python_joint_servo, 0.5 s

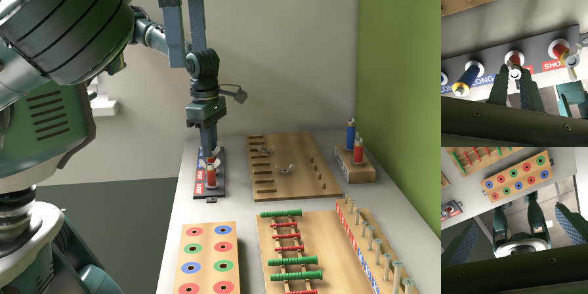R joints 113 20 -68 97 -62 115 -92, 349 -50 1229, 0 0 -100, 0 -100 0, 110. L joints 39 97 -53 137 84 -77 -154, 272 355 922, 0 0 -100, -30 -95 0, 17. Torso joints 401. Base. Camera 512 -681 1333, -19 92 -36, 98 18 -7
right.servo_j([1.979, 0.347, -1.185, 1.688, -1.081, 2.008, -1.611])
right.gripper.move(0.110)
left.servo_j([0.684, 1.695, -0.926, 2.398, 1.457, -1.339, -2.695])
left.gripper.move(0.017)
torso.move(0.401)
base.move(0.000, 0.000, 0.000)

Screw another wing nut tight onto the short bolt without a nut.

left.servo_j([0.683, 1.695, -0.924, 2.399, 1.457, -1.340, -2.561])
left.gripper.move(0.000)
